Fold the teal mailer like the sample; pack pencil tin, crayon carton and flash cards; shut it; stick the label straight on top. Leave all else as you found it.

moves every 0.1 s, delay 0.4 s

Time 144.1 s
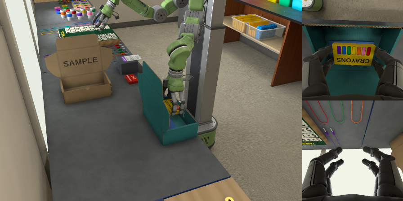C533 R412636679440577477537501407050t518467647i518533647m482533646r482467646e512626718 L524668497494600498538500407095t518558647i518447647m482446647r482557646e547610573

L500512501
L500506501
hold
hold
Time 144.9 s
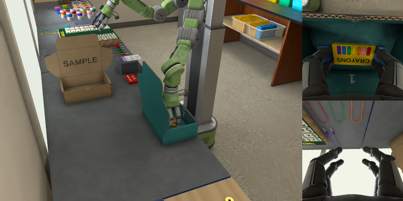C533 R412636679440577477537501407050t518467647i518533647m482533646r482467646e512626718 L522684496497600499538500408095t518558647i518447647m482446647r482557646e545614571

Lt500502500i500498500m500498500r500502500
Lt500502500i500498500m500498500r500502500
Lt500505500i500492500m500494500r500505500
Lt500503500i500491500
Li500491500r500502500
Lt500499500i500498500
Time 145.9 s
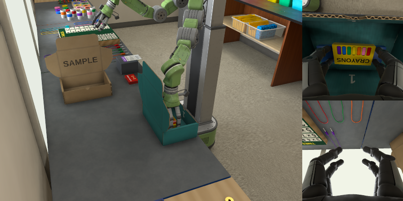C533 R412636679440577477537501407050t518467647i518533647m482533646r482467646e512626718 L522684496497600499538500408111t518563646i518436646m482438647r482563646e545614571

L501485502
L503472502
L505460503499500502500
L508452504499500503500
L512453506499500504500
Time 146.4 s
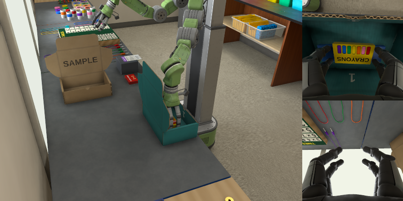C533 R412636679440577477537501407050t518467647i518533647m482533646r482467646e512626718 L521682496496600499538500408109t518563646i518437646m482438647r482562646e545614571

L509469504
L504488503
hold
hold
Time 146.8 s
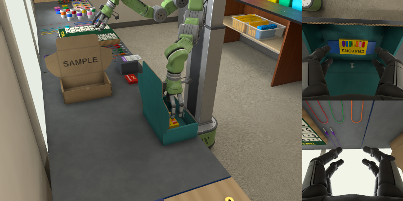C533 R412636679440577477537501407050t518467647i518533647m482533646r482467646e512626718 L524666497494600497538500408109t518563646i518437646m482438647r482562646e547611573

L495478517501500500500t500497500i500503500m500503500r500496500
L489459535501499500500t500492500i500509500m500509500r500491500
L480457547501494499500t500488500i500513500m500512500r500487500
L471471552502489499500i500511500m500510500r500494500
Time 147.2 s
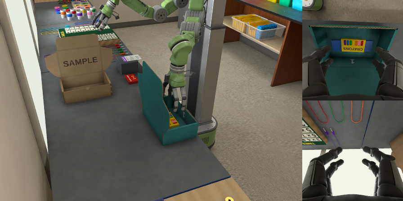C533 R412636679440577477537501407050t518467647i518533647m482533646r482467646e512626718 L525661498492600497538500408109t518563646i518437646m482438647r482562646e549609574

L461486552503485499500t500493500i500506500m500505500r500494500
L456498550503483499500t500504501i500504501m500504501r500495501
Re499499500 L454506549502481499500t500500501i500509500m500510500r500488500e487504528
L453508549502480500500t500502500i500501500m500501500r500499500
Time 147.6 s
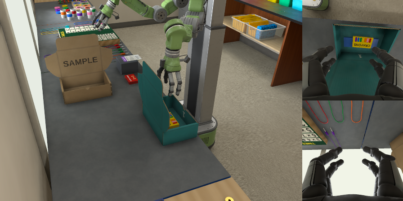C533 R412636679440577477537501407050t518467647i518533647m482533646r482467646e512626718 L519648512493600497543500410091t518553646i518447646m482447647r482553646e548605583

L454509549502479500500i500501500m500501500r500499500
L454508549502479500500t500497499i500496500m500495500r500505500
L454509549501480499500m500497500
L454509549501480499500
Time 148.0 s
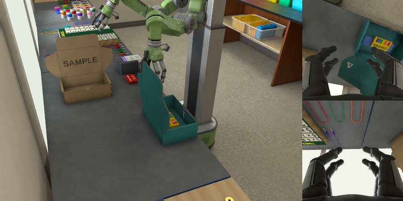C533 R412636679440577477537501407050t518467647i518533647m482533646r482467646e512626718 L500647532495600497565501424082t518553647i518454647m482455647r482545647e543604596

L456510550501478500500
L460511551501476500500
L471514553502474500500
L485516553502471500500
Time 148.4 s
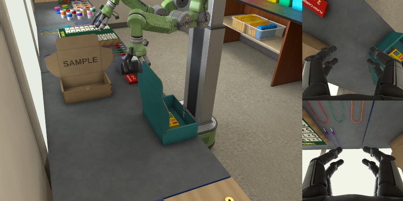C533 R412636679440577477537501407050t518467647i518533647m482533646r482467646e512626718 L481651552497600497584501446082t518550646i518452647m482452647r482548647e538604605

L502519550502469500500
L516520546502468501500
L525521543502468501500
L527519539502471500500
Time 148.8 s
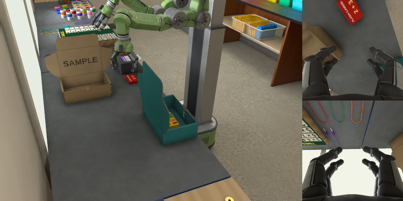C533 R412636679440577477537501407050t518467647i518533647m482533646r482467646e512626718 L466657573499600498598500479082t518549646i518451647m482451647r482549647e532603613

L518512524502482499500
L507505509501493499500
hold
hold
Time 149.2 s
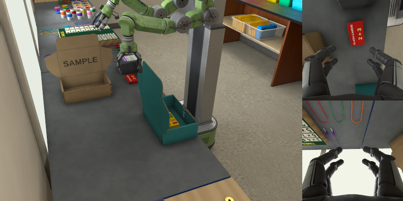C533 R412636679440577477537501407050t518467647i518533647m482533646r482467646e512626718 L472665592499600499597501525082t518549646i518451647m482451647r482549647e541612622

hold
hold
L502498500
L502499499
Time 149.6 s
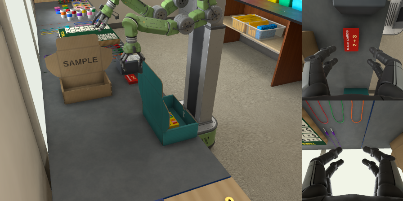C533 R412636679440577477537501407050t518467647i518533647m482533646r482467646e512626718 L475667597500600500594500535082t518549646i518451647m482451647r482549647e546615625

hold
hold
L501499501
hold
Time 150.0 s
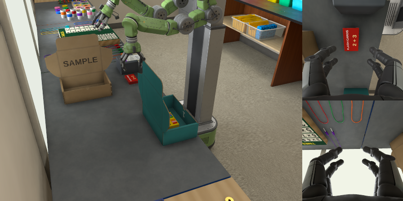C533 R412636679440577477537501407050t518467647i518533647m482533646r482467646e512626718 L475667596500600500594500535082t518549646i518451647m482451647r482549647e546615625

Re500499500 L499507503500499501500e498509500
L495521506500497500500
L492530508500497500500
L493530508500498500500
L496528506500498501500
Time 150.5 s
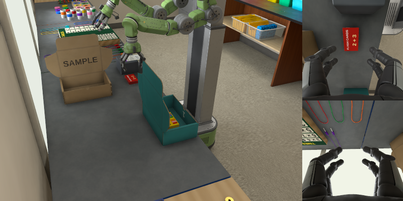C533 R412636679440577477537501407050t518467647i518533647m482533646r482467646e512626718 L475667596500600500594500535082t518549646i518451647m482451647r482549647e546615625

L498524505500499501500
L500519503
L501516501
L501511500
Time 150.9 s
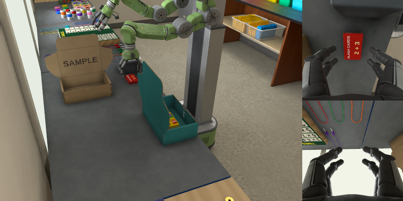C533 R412636679440577477537501407050t518467647i518533647m482533646r482467646e512626718 L472679599501600500592499539082t518549646i518451647m482451647r482549647e544620625

L501506500
hold
hold
Lt500496500i500503500m500503500r500497500
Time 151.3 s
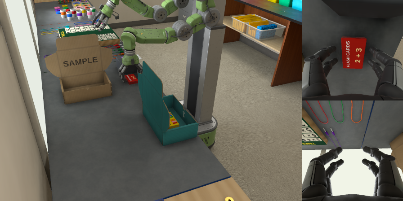C533 R412636679440577477537501407050t518467647i518533647m482533646r482467646e512626718 L472688600500600500592500539082t518549646i518451647m482451647r482549647e544624625

Lt500494500i500505500m500505500r500495500
hold
Li500505500m500505500r500495500
Lt500497500i500505500m500505500r500495500
Lt500496500i500505500m500505500r500495500
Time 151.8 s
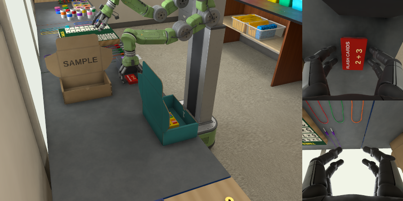C533 R412636679440577477537501407050t518467647i518533647m482533646r482467646e512626718 L471688600500600500592500539079t518547646i518452647m482452647r482548646e545625625

Lt500495500i500505500m500505500r500495500
Lt500495500i500505500m500505500r500495500
Lt500495500i500505500m500505500r500495500
Lt500495500i500505500m500505500r500495500
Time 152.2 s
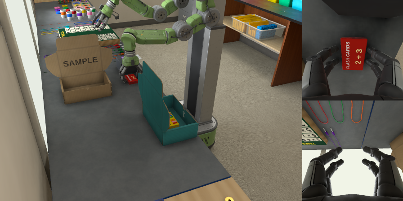C533 R412636679440577477537501407050t518467647i518533647m482533646r482467646e512626718 L471688600500600500592500539069t518542646i518458647m482457647r482543646e545625625

Lt500495500i500505500m500505500r500495500
Lt501500500i500505500m500505500r500495500
Lt500501500i500501500m500505500r500495500
Lt500498500i500503500m500503500r500497500
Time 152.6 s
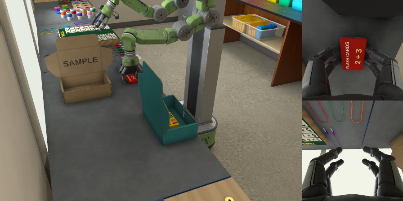C533 R412636679440577477537501407050t518467647i518533647m482533646r482467646e512626718 L471688600500600500592500539058t518537646i518463647m482461647r482538646e545625625

Lt500493499i500508499m500507499r500492499
Lt500489499i500514498m500512498r500487498
Lt500489498i500515497m500514497r500486497
hold
Lt500491498
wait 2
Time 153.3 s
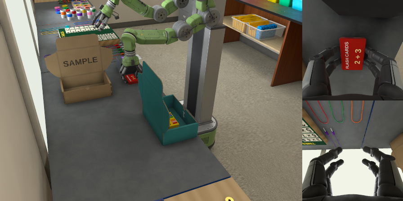C533 R412636679440577477537501407050t518467647i518533647m482533646r482467646e512626718 L471688600500600500592500539053t518534647i518464647m482465647r482534646e545625625

L503472495
L505446487
L503434476499500501500
L501440467498500502500
L493447456497500504500
L487454449496500506500
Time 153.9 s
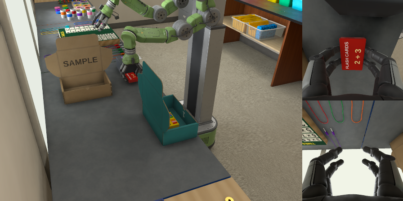C533 R412636679440577477537501407050t518467647i518533647m482533646r482467646e512626718 L472681599500600500592500539053t518534646i518465647m482465646r482534646e545623625

L484457446496500507500
L484459447495500507500
L484458447495500507500
L484458447495500507500
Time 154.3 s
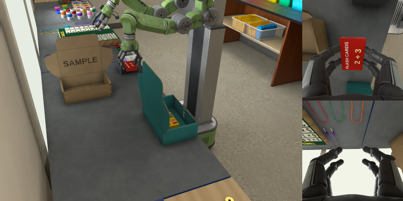C533 R412636679440577477537501407050t518467647i518533647m482533646r482467646e512626718 L471658584495600497592505539053t518534646i518465647m482465646r482534646e542613621

L484458447495500507500
L487458448494500507500
L506461452494500506500
L528464458494499504500
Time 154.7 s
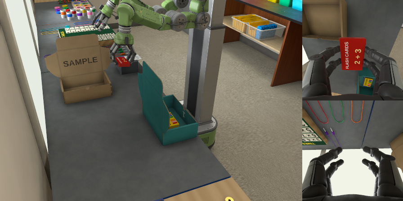C533 R412636679440577477537501407050t518467647i518533647m482533646r482467646e512626718 L463641561486599492591516538053t518534646i518465647m482465646r482534646e533606610

L546467464493499503500
L554470468493500501500
L556472470494500500500
L556472470494499500500
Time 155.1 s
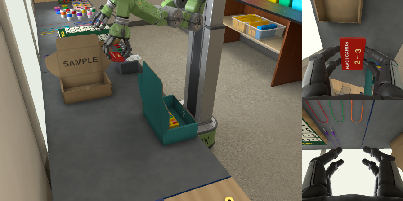C533 R411636679440577477537501407050t518467647i518533647m482533646r482467646e512626718 L462625539478596485589526537053t518534646i518465647m482465646r482534646e526597598

L556473469494499500500
L555474469494499499500
L556473470494500499500
L556475471494500499500
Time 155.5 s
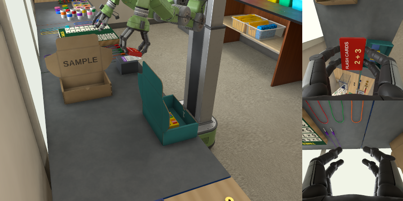C533 R412636679440577477537501407050t518467647i518533647m482533646r482467646e512626718 L485612525476594476589531535053t518534646i518465647m482465646r482534646e536594594

L550489473496499499500
L540510476500499498500
L524537483504500496500
L510557489508500495500
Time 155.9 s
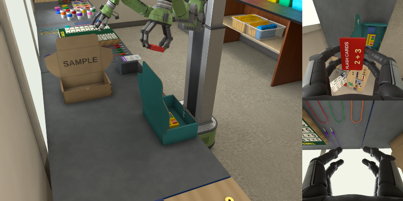C533 R412636679440577477537501407050t518467647i518533647m482533646r482467646e512626718 L508602512477592469589533532053t518534646i518465647m482465646r482534646e545590590

L503567493510500495500
L503568494510500495500
L504568494510500495500
L504568494510500495500
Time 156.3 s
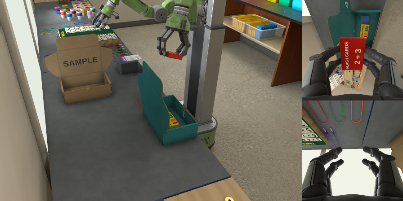C533 R412636679440577477537501407050t518467647i518533647m482533646r482467646e512626718 L522610502480594471590529533053t518534646i518465647m482465646r482534646e551591584

L503567493509500495500
L503563494508500496500
L502539497505500498500
L501514500
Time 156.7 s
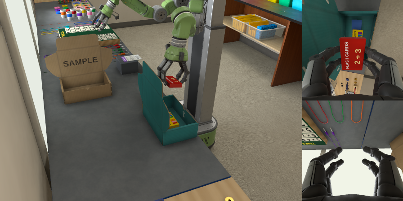C533 R412636679440577477537501407050t518467647i518533647m482533646r482467646e512626718 L524640499487598487591517537053t518534646i518465647m482465646r482534646e550600580

L500498501499500500500
hold
L499501502
L494517499500500499500
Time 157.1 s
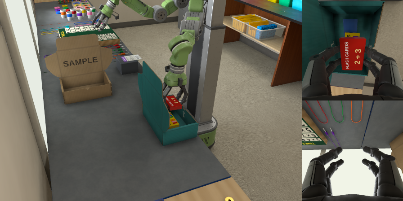C533 R412636678440577477537501407050t518467647i518533647m482533646r482467646e512626718 L525661497492600497592509538053t518534646i518465647m482465646r482534646e549606574

L489533497501499498500
L490537497501499498500
L494533498500500498500
L497524500
